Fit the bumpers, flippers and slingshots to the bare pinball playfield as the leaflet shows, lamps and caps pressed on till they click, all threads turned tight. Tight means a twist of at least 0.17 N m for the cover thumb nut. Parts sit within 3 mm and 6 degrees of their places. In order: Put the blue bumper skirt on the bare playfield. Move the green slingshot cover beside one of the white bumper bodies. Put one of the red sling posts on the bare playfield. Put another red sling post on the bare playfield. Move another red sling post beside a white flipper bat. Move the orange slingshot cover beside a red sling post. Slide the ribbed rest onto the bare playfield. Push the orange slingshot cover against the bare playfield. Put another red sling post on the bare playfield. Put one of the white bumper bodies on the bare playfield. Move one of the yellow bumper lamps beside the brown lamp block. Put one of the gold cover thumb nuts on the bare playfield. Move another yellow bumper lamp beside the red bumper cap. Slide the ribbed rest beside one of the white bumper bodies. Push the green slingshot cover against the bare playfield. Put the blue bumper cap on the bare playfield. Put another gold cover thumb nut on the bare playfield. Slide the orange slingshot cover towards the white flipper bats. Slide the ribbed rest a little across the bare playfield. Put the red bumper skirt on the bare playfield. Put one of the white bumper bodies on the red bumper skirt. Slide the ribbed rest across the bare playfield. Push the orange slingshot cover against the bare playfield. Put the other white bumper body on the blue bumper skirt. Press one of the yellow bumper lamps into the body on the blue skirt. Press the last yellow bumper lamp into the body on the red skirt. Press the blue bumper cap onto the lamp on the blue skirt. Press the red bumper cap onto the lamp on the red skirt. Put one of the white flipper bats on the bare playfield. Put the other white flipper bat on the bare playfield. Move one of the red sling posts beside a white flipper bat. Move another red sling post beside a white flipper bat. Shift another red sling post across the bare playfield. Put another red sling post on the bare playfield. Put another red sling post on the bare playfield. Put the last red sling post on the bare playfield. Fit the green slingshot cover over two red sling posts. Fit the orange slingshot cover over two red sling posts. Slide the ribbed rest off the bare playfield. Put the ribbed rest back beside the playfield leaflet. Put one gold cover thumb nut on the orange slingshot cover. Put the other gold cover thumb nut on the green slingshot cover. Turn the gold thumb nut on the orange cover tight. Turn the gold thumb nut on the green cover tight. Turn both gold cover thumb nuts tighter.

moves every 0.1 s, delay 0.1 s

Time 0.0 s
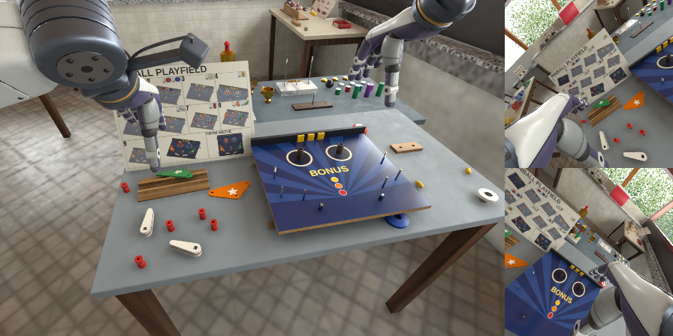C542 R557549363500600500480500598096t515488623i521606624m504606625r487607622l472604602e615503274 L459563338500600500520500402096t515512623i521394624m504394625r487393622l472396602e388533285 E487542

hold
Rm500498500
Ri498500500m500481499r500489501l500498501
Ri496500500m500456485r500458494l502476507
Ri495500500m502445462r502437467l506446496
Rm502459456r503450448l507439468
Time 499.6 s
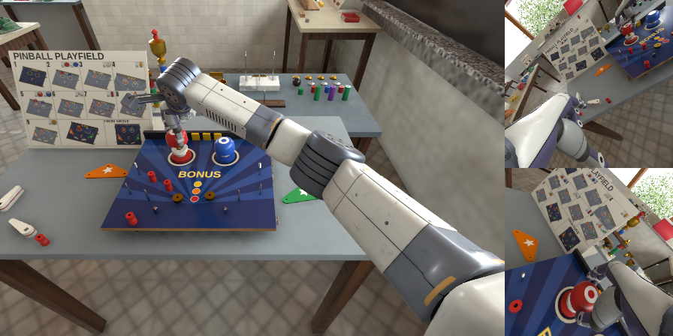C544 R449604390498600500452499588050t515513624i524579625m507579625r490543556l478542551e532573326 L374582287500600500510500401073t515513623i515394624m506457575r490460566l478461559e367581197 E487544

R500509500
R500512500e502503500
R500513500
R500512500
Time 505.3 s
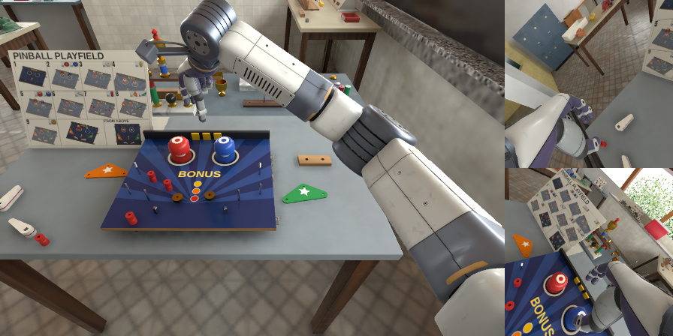C544 R473576380498600501455498589067t515505625i524588626m506588625r490540566l479539560e558566330 L341587350501600499599499483033t515477624i524429626m506429625r490460566l479461559e377574273 E487544

R559501477 L491557517
R558501477499502500500 L495560509501500501500
R558501478499502499500 L499551504
R558502478499503499500 L500537501
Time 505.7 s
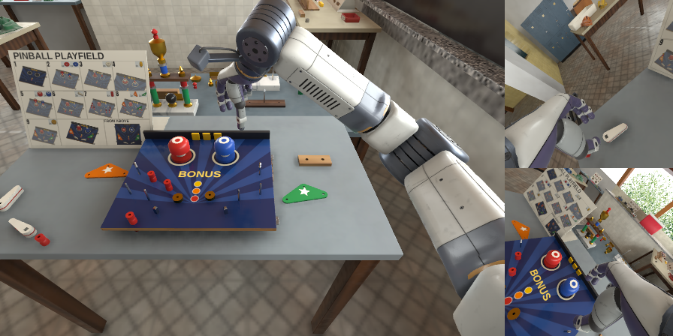C544 R499576370498600502458498591067t515505625i524588626m506588625r490540566l479539560e579570326 L338611356500600500599500488033t515477624i524429626m506429625r490460566l478461559e381582274 E487544

R558501478 L501520500
R559501477499502500500
R559501477499502500500
R559501477499503499500
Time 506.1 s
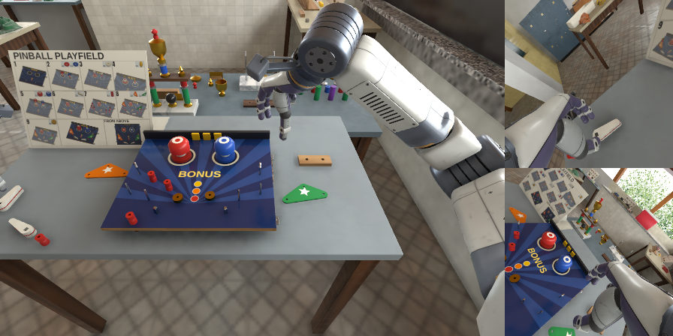C544 R518576362498600501460498592067t515505625i524588626m506588625r490540566l479539560e599572315 L338616356500600500599500488033t515477624i524429626m506429625r490460566l478461559e381584273 E487544

R558501478e553493460
R558501478499502499500
R559501478499503500500
R558500477499503500500
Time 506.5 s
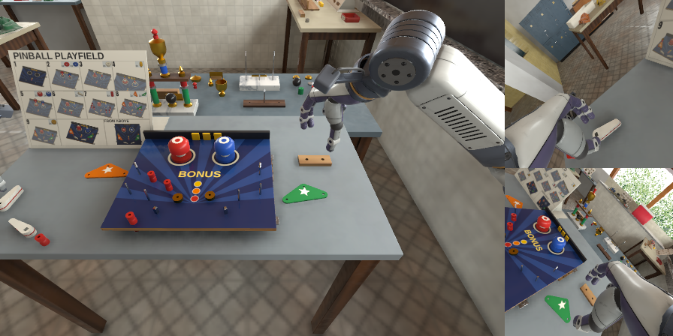C544 R541577353499600501463499593067t515505625i524588626m506588625r490540566l479539560e620568297 L338616356500600500599500488033t515477624i524429626m506429625r490460566l478461559e381584273 E487544

R558500478
R558500478499502499500
R558500477
R557499477500503500500e518429410
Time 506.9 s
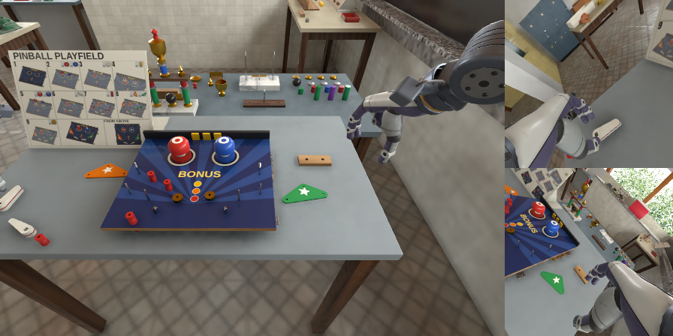C544 R566577342500600500466500594067t515505625i524588626m506588625r490540566l479539560e635551267 L338616356500600500599500488033t515477624i524429626m506429625r490460566l478461559e381584273 E487544

R557500478500503500500e505438416
R556502479500503500500e496457428
R542509485500502500500
R523515492
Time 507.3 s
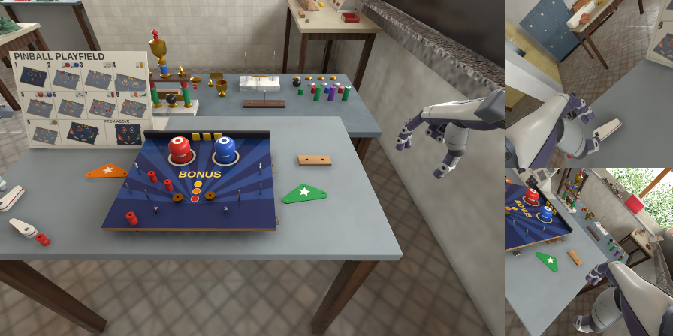C544 R585577335500600500469500595067t515505625i524588626m506588625r490540566l479539560e635532239 L338616356500600500599500488033t515477624i524429626m506429625r490460566l478461559e381585273 E487544

R508515498
hold
hold
hold
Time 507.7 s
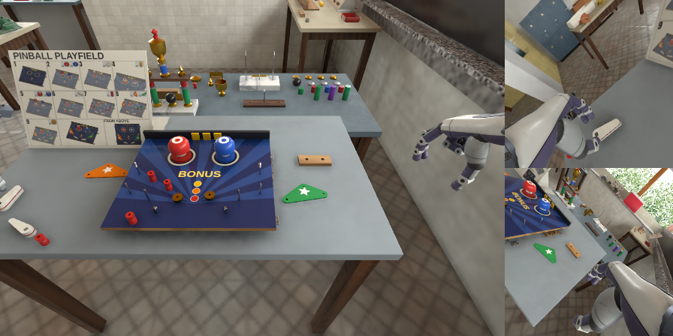C544 R589582334500600500470500595067t515505625i524588626m506588625r490540566l479539560e635532237 L338615356500600500599500488033t515477624i524429626m506429625r490460566l478461559e381584273 E487544

L499506500
L498514501
L498525501500499500500
L499529501
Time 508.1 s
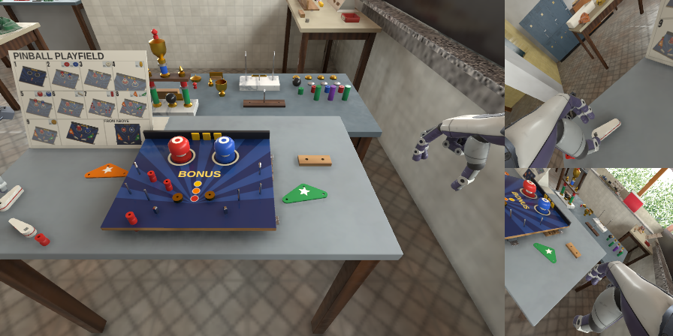C544 R589582334500600500470500595067t515505625i524588626m506588625r490540566l479539560e635532237 L338619356500600500599500488033t515477624i524429626m506429625r490460566l478461559e382586273 E487544

L499525500e502506498
L499518499
L499508499
L501504500
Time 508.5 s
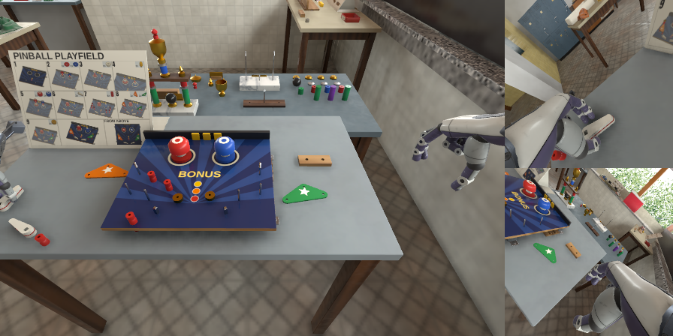C544 R589582334500600500470500595067t515505625i524588626m506588625r490540566l479539560e635532237 L337628356500600500599500489033t515477624i524429626m506429625r490460566l478461559e382588272 E487544

hold
hold
hold
Lt500495500i500506500m500505500
hold
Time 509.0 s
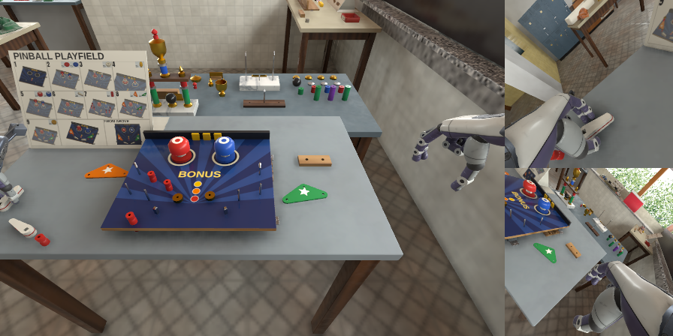C544 R589582334500600500470500595067t515505625i524588626m506588625r490540566l479539560e635532237 L338628356500600500599500489033t515477624i524429626m506429625r490460566l478461559e383588272 E487544

Lt500495500i500506500m500505500
Lt500496500i500506500m500505500
Lt500496500i500506500m500505500
Lt500496500i499507500m500505500
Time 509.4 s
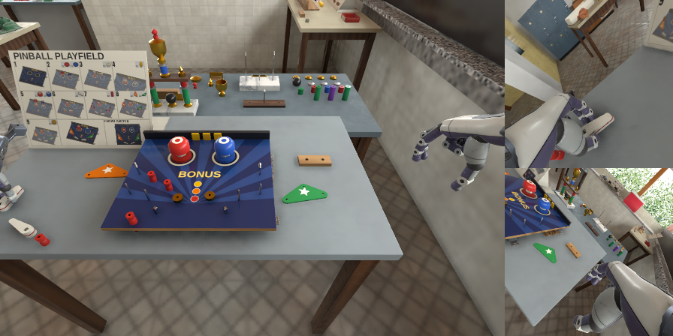C544 R589582334500600500470500595067t515505625i524588626m506588625r490540566l479539560e635532237 L338628356500600500599500489020t515471624i524437626m506436626r490460566l478461559e383588272 E487544

Lt499500500i499502500m500501500
Lt500493498i499504498m500503498r500500499
Lt501486496i499506497m500505497r500500497l501500497
Lt502481494i499508497m499508497
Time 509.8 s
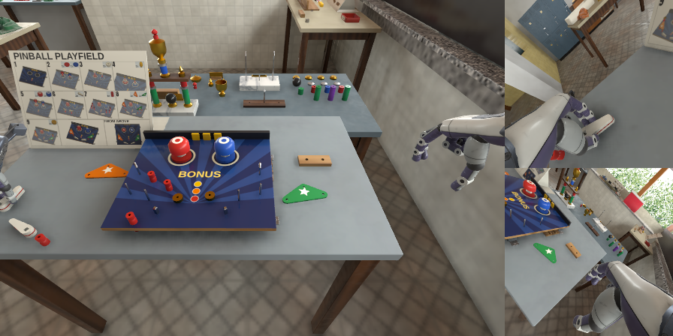C544 R589582334500600500470500595067t515505625i524588626m506588625r490540566l479539560e635532237 L338628356500600500599500489017t515471625i524440626m506438625r490460565l478461559e382588272 E487544

Lt502483494r500500497
Lt502483494i498509497r500500497l501499498
Lt502484495m500508497l501499498
Lr500500497l500499498
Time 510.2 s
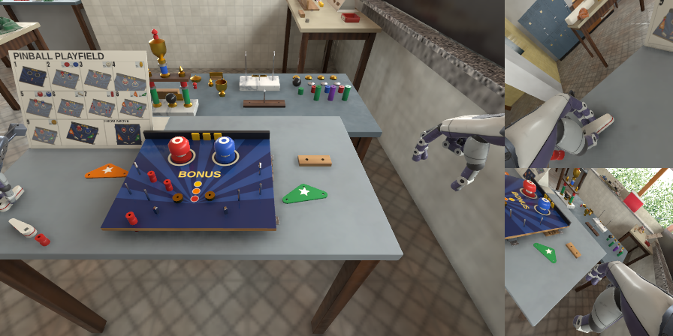C544 R589582334500600500470500595067t515505625i524588626m506588625r490540566l479539560e635532237 L338628356500600500599500489015t515469624i523440625m506438625r490460561l479460555e383588272 E487544

hold
Lr500499497l500500498
L500498500
L500497500r500499498l500499498
L500492500
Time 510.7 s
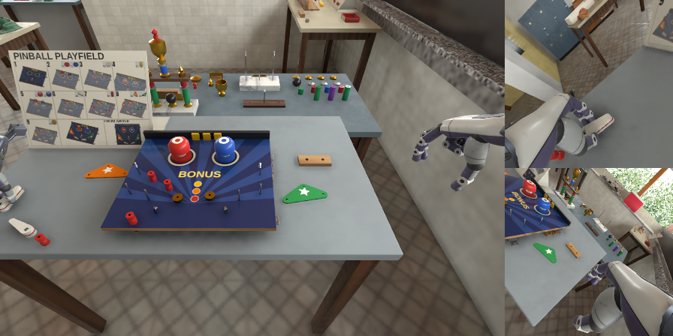C544 R589582334500600500470500595067t515505625i524588626m506588625r490540566l479539560e635532237 L338628356500600500599500489015t515469624i523440625m506438625r490459558l479460553e382588272 E487544

L500486500
L502474500r499499499l500499499
L505461499
L514453498
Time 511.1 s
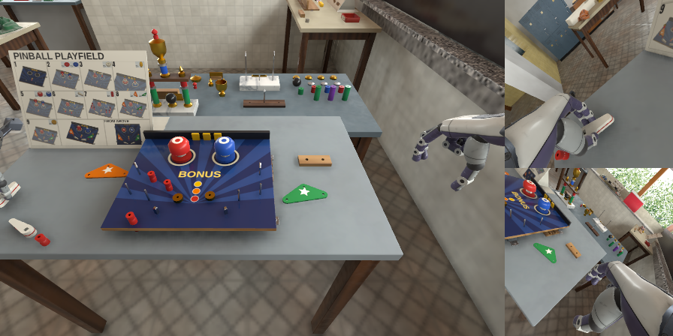C544 R589582334500600500470500595067t515505625i524588626m506588625r490540566l479539560e635532237 L338621356500600500599500489015t515469624i523440625m506438625r490458557l478458551e381585273 E487544

L525452496
L533461495499506500500
L536472495499518500500e490500486
L539485494499528499500e487505477
